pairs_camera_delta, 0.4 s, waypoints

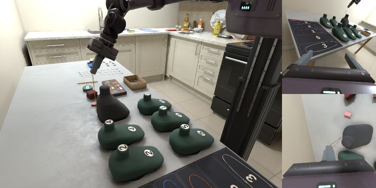R -196 -96 687, -46 87 18, 76 27 59, 0. L 458 220 488, -91 19 38, 19 -62 76, 110. Camera 1247, 2 -89 -45

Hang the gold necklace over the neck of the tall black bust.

R: position x=+1 y=+12 z=+6 rotation rx=-0.1 ry=-0.1 rz=+0.0 | L: position x=+0 y=+0 z=+0 rotation rx=-0.1 ry=+0.0 rz=+0.0
